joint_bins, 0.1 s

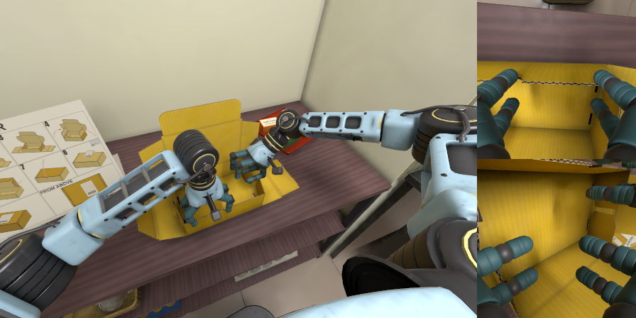R joints 86 66 -108 97 -44 52 96, 462 -191 84, 2 72 -69, 0 69 72, 40, tips 19 -29 113, 19 28 112, -19 28 113, -19 -27 111. L joints 63 2 -73 90 -119 105 170, 389 -72 89, 1 0 -100, 1 100 0, 78, tips 19 46 129, 19 -48 130, -19 -52 131, -19 49 131. Torso joints 675. Base. Camera 118 -34 575, 62 -28 -73, -42 -91 0

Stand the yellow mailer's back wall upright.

128 128 128 128 128 128 128 93 128 128 128 128 128 128 128 128 128 128 128 128 128 141 134 137 132 128 122 124 128 123 123 128 133 122 128 131 124 128 124 123 128 128 128 128
